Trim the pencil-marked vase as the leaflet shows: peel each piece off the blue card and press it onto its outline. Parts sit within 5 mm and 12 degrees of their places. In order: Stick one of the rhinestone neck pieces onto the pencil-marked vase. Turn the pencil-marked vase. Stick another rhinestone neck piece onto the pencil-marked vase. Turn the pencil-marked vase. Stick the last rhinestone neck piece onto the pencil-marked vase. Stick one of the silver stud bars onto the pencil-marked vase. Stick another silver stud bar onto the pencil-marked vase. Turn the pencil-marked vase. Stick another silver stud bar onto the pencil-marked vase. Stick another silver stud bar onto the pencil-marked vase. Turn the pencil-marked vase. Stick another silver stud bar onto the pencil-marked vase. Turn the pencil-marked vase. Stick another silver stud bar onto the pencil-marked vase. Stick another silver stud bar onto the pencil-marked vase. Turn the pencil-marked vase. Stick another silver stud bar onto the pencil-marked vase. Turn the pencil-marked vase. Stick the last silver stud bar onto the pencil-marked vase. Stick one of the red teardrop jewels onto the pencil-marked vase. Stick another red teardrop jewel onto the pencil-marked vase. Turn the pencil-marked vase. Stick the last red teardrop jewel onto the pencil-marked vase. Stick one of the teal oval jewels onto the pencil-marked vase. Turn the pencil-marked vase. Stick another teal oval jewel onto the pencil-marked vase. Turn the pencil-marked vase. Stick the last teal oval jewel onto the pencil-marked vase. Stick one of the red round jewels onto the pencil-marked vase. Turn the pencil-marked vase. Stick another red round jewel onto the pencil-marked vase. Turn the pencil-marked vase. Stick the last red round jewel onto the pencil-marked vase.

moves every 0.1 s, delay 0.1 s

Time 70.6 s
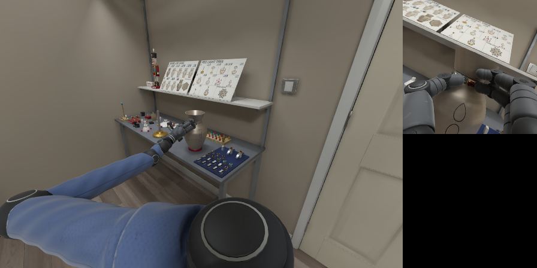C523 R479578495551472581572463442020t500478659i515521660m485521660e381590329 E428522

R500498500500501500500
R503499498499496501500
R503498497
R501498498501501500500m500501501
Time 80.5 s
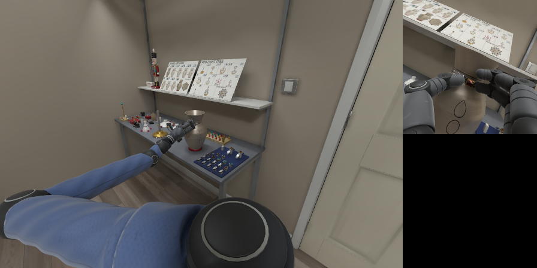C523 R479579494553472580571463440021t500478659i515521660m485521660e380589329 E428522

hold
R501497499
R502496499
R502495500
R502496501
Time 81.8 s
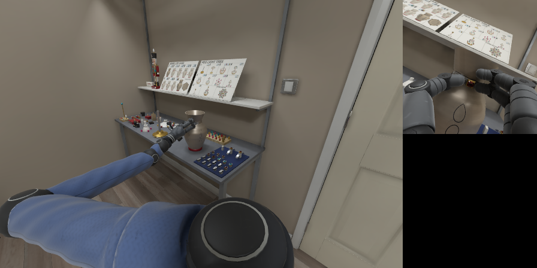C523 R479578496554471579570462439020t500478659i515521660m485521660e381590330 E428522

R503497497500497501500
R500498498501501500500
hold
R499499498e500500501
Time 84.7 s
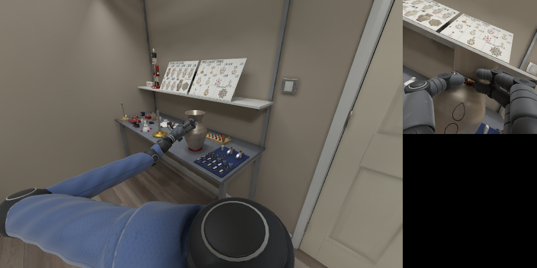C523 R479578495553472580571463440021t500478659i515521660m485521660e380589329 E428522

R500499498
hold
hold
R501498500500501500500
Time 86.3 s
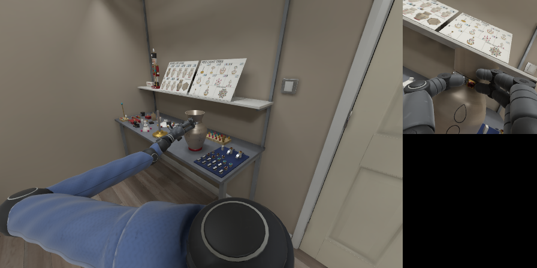C523 R479578496554472579570463439021t500477658i515521660m485521660e381589330 E428522

R501497498501501500500
R499499499
R498500498
R499501496
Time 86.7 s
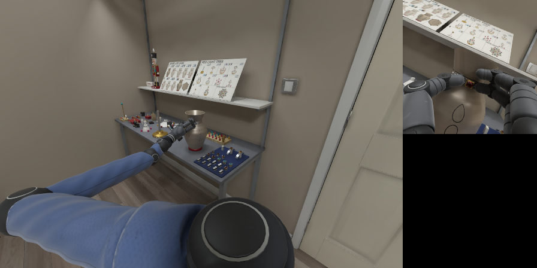C523 R479577496553472580571463440021t500477658i515521660m485521660e381588330 E428522

R499501495
hold
R500499498
hold
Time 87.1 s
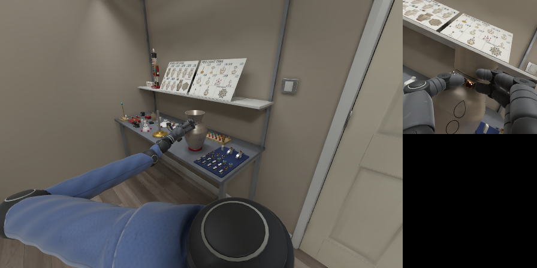C523 R478578495553472580571463440021t500477658i515521660m485521660e380589329 E428522

hold
R501498500
R502498501500501500500
R503497502
R503496502m500499500
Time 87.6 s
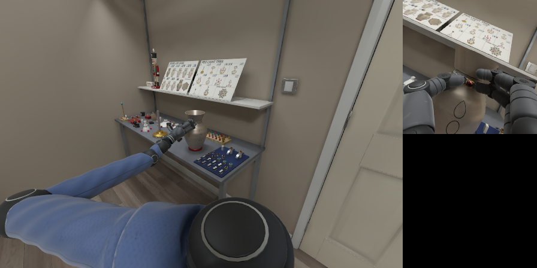C523 R479578495554472579570463439021t500477658i515521660m485522660e381589329 E428522

R502496502501501500500
R500496502501502499500
R502497500500499500500t500500501
R504497498499496501500
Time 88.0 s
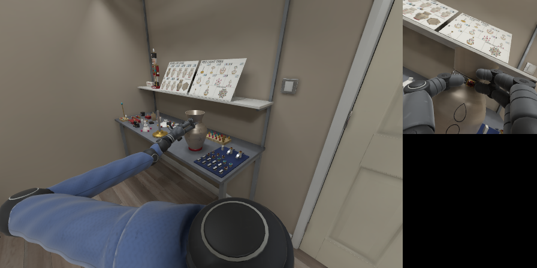C523 R479578496555471578569463438021t500477658i515521660m485521660e381589331 E428522

R503497499500499500500
R500497501501504499500t500501500
R500498500500501500500
R502498497499496501500e500497501
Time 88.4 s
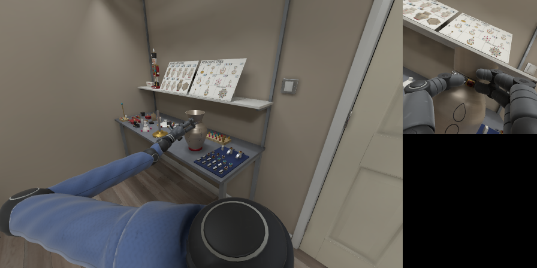C523 R479577497555472578569463438020t500478658i515521660m485521660e381590331 E428522

R503498497500497501500
R501498498501501500500
R499499499t500499501
R499500498
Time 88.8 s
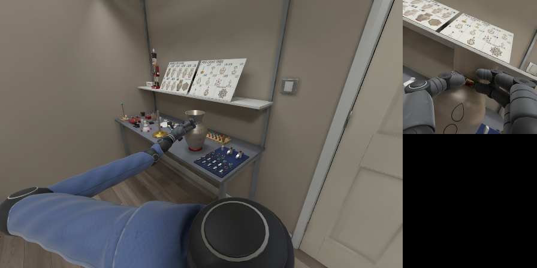C523 R479578496553472580571463440019t500479658i515521660m485521660e381589331 E428522

R499500496
R499501496
hold
Rt500500499
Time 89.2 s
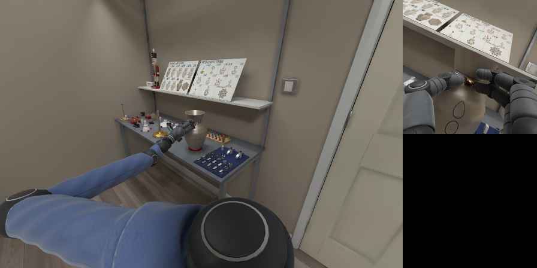C523 R479578495554472580571463440020t500477659i515521660m485521660e381589330 E428522

hold
hold
hold
R500498499500501500500
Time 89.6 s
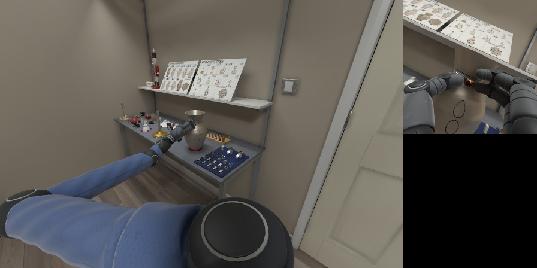C523 R479579495554472580571463440020t500478658i515521660m485521660e381589330 E428522

R500497500
R501496501500501500500
R503496501500501500500
R502497502501502500500
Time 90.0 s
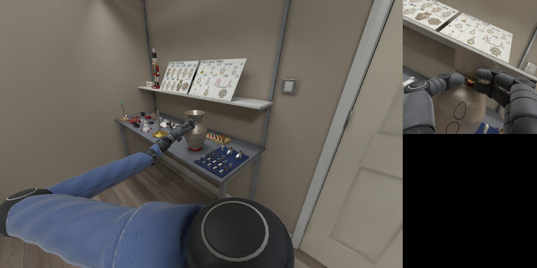C523 R479578496554472579570463439020t500478658i515521660m485521660e381589330 E428522

R501497502501503500500
R502497500500499500500
R504496497499495501500t500500501
R502497498500499500500m500501501
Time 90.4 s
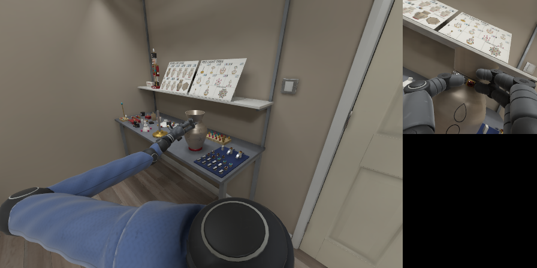C523 R479578496555472579570463438020t500478658i515521660m485520660e381589331 E428522

R499497501501504499500t500500501
R500499501500501500500e502500505
R503498498499496501500t500499501e500496502
R503497497499497501500
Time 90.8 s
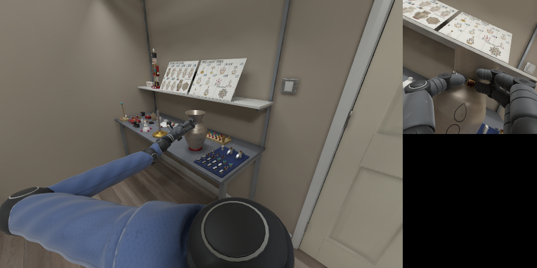C523 R479578496555472579570463439020t500478659i515521660m485521660e381589331 E428522

R501498498500501500500
R499499498
R499500497501501500500
R499500497
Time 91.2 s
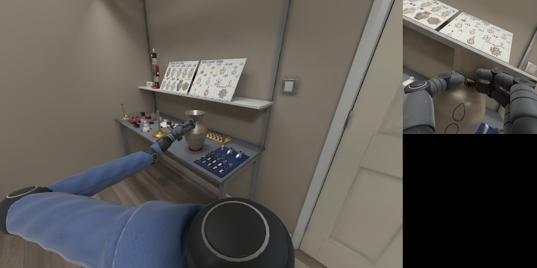C523 R479578496555473579570463439021t500477659i515521660m485521661e381588330 E428522

R499501496
R499501497
hold
hold
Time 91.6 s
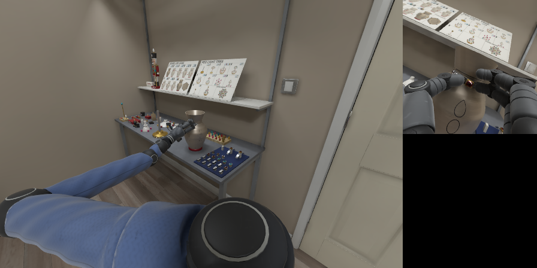C523 R478579495555472579570463439021t500477659i515521660m485521661e380589330 E428522

hold
R501497500
R502496501500499499500
R503496501
R503496501500500500500
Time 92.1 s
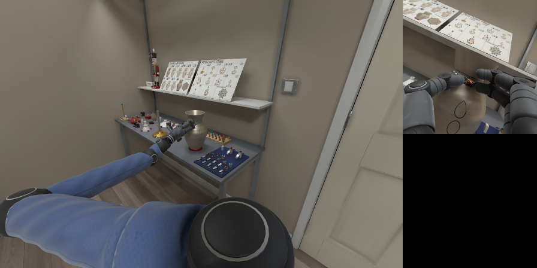C523 R479578496554472579570463439021t500477659i515521660m485521661e381589330 E428522

R502496502501502500500t500500499
R501496502501503500500
R503497500500499500500
R504497498499495501500
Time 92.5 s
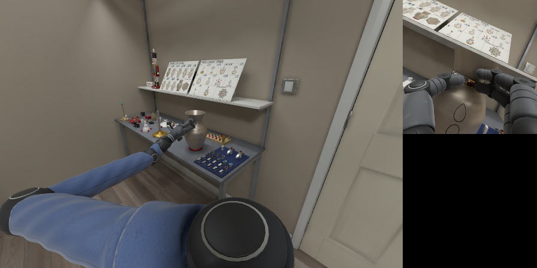C523 R479578496556471578569463437021t500478658i515521660m485521660e381589331 E428522

R502497498500499500500
R499497500501504499500m500499500
R500498501500501500500t500500501
R503498498499496501500
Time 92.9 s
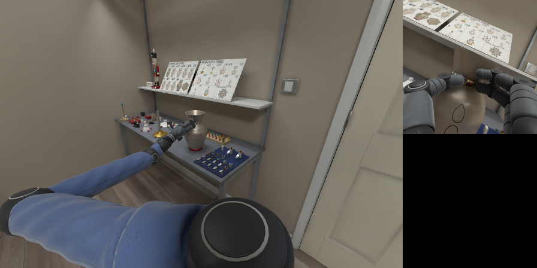C523 R479577496554472579570463439021t500478658i515521660m485521660e381589331 E428522

R502498497
R500498498501501500500e501501502
R499499499e501500503
R499499498m500501500
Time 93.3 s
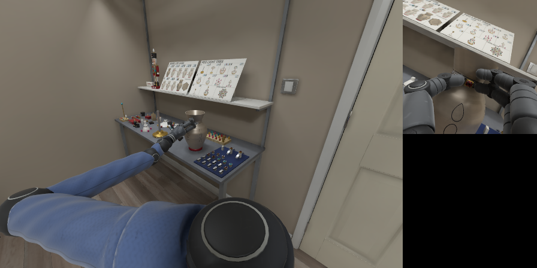C523 R479578496553472580571463440020t500478659i515521660m485520660e381589331 E428522

R499501496
R499501496
hold
R500499498
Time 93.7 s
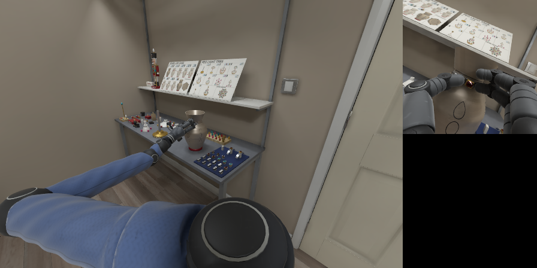C523 R479578495554472579570463439021t500478659i515521660m485521660e381589330 E428522

hold
hold
hold
R502498500
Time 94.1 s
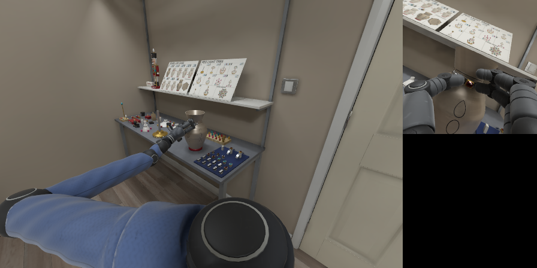C523 R479578495554472579570463439021t500478659i515521660m485521660e381589330 E428522

R502497501
R502497502
R502496502
R502496502500502499500
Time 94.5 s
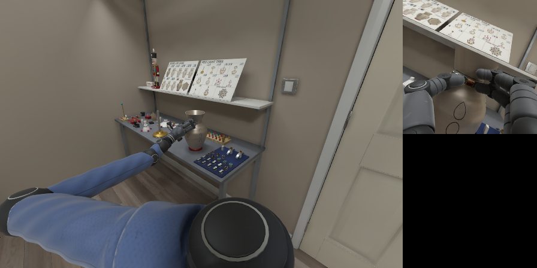C523 R479578496554472579570463439021t500478659i515521660m485521660e381589330 E428522

R501497502501503499500
R502497500500499500500
R504497498499495501500
R502497498500499500500t500499500
